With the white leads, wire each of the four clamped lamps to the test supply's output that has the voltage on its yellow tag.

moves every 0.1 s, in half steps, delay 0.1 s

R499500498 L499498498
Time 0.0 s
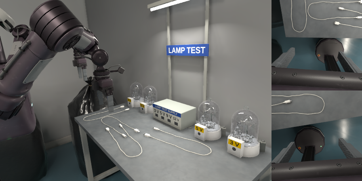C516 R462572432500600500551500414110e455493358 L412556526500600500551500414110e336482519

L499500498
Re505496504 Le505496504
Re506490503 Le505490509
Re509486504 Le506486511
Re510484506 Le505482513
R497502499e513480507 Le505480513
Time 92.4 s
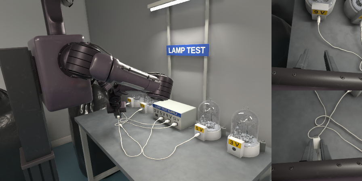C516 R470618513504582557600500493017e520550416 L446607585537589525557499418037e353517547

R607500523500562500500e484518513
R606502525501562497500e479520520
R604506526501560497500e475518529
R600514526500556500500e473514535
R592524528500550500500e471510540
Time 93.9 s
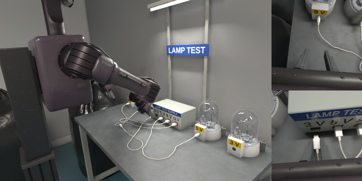C516 R518629529547582533557500418017e508555431 L446607586537589525557499418037e353517547

R513496507
R512498505
R509498504
R509498504
R510498506
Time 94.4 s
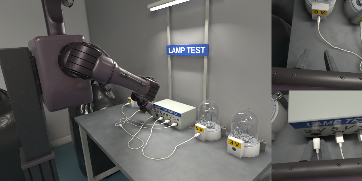C516 R522629531547582533557500418017e508554433 L446607586537589525557499418037e353517547

R513496507
R518496509
R523494513 L502500499
R527494517
R533494519
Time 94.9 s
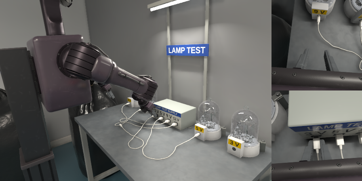C516 R523629532546583531557499418017e506554435 L445607585537589525557499418037e353518547

R533494519501500502500
R533492519498502505500
R530494518501502502500
R533494519506502494500
R533496519515502481500e511492494
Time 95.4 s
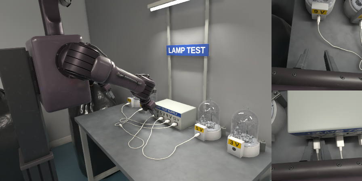C516 R523628532540588528558500418017e504553437 L445607585537589526557499418037e353518547

R534498521523502470500e518494483
R533498519519502476500
R533494519511502490500
R534492521500500504500
R534490521494500514500
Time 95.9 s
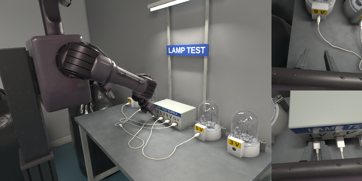C516 R524629533548582532558498418017e506553436 L445607585537589526557500418037e353518547

R534494521505502497500
R534496521517502477500
R534496521514502484500
R530494518504502500500
R514496506
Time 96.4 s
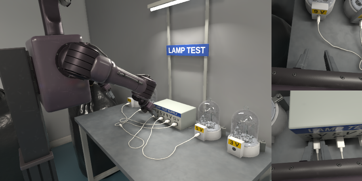C516 R524629533547583531558498418017e505553436 L445607585537589526557500418037e353518547

R500498496505502497500
R496498493
hold
hold
R497498495
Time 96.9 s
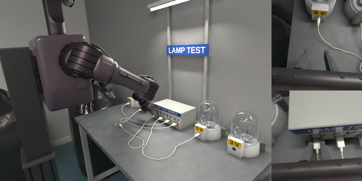C516 R524629533547582532557499418017e507554434 L446607586537589525557499418037e353517547

R497498495500500500512
hold
hold
hold
hold
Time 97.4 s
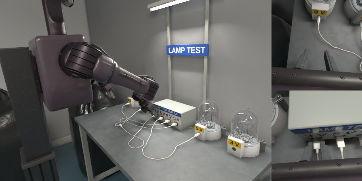C516 R523629533547582533557500418024e507554433 L446607586537589525557499418037e353517547

hold
R497494495501500502509
R485476490e508494498
R472456481500496500500
R459448474500482500500
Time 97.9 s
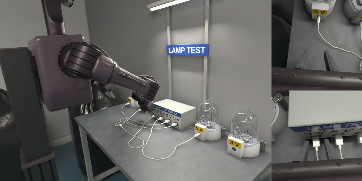C516 R521625531547582533558500418038e509554431 L446607586537589525557499418037e353517547

R448452471496464502500
R434460469495448503500
R421472470496438505500e532482463
R415488472496434505500e528480467
R416500474493434504500e519484476
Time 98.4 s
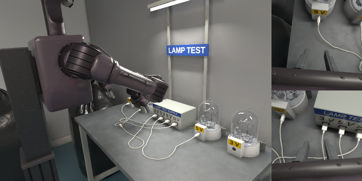C516 R503615524527584547587500450038e518551420 L446607585537589525557499418037e353517547

R417508476492434502500e513488486
R418512478494434501500e508490494
R415514477494434501500
R417516476494436501500
R424520477496444500500
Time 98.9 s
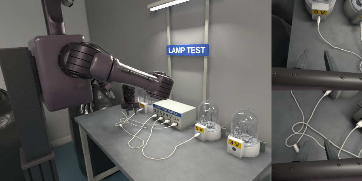C516 R480618518495588548599500512038e520548418 L446607586537589525557499418037e353517547

R435520480496456500500
R451518485496468500500
R469514489497480499500
R485508492
R495500496500498500500
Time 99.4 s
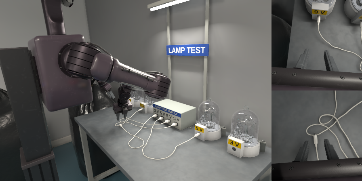C516 R466623514480589541590500543038e518549422 L446607586537589525557499418037e353517547

hold
hold
R497524506
R492550515502502499500e482516517
R492550511
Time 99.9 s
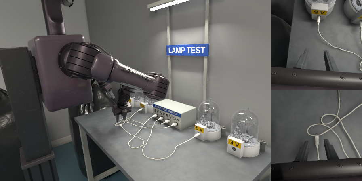C516 R465629516481589541590500543038e516551423 L446607585537589525557499418037e353517547

R497536504
R498524501
R499516498
hold
hold
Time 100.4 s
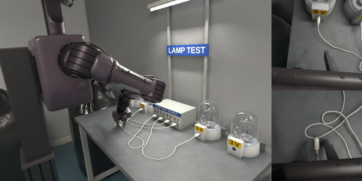C516 R465635517481589541590500543038e514554424 L446607585537589525557499418037e353517547

R501498497500500500462
hold
R501500497
hold
hold
hold
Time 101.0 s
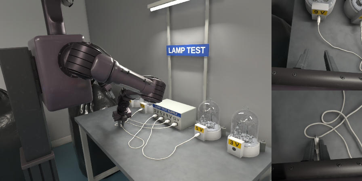C516 R465636517481589541590500543012e514554424 L446607586537589525557499418037e353517547

hold
hold
R510478488500502500500
R522458477500504500500
R536442465501510502500
R548436454501516502500
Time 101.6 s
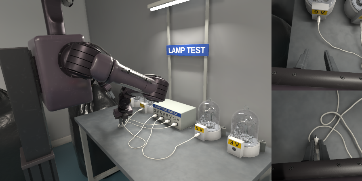C516 R470628512482589542592500539011e518551418 L446607586537589525557499418037e353517547

R561442445500520500500e540470438
R570458436500522500500e535470429
R575476431500524500500
R578488429500524500500
R580496428500524500500
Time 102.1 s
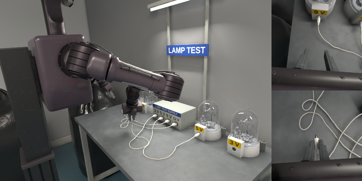C516 R489618495492589545598500518011e527545396 L446607586537589525557499418037e353517547

R579500427500526500500
R580502428500528500500e502480418
R582500428500528500500e496476420
R582500428500528500500e490478421
R580500428500528500500e487478428
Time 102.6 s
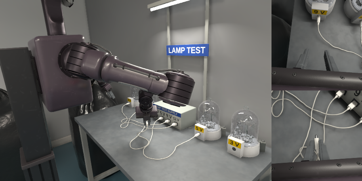C516 R512618475504589546600500492011e526539372 L446607586537589525557499418037e353517547

R579502427500528500500e484474431
R581502426500530500500
R582500428500530500500
R581500426499530498500
R582500428499530498500
